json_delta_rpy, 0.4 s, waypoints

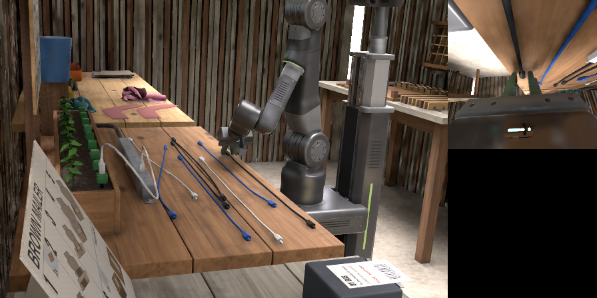R 287 -125 818, 0 -71 -70, 100 0 0, 22. Base. Camera 843 1543 1275, -30 -92 -25, -95 30 5

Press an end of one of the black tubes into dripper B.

{"arm": {"position": {"x": 0.0, "y": 0.1, "z": 0.2}, "rotation": {"roll": 0.0, "pitch": 0.0, "yaw": 0.1}, "grip": 0.00}, "base": {"forward": -0.1, "left": 0.0, "turn_left": 0.0}}
